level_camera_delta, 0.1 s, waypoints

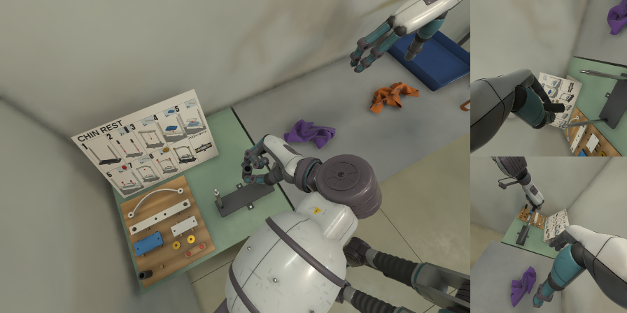R 376 402 447, 1 100 0, -98 0 -22, 119, tips 21 -14 152, 30 130 154, 6 130 155. L 26 510 185, -65 76 -11, 18 2 -98, 7, tips 21 -40 153, 23 -78 155, 9 -56 79. Base. Camera 837, -2 91 40, 100 2 0

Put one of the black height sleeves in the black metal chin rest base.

R500500500500500500500t500500500i500500500m500500500 L543504530500501500493t501490498i501510498m500500500 B500500500
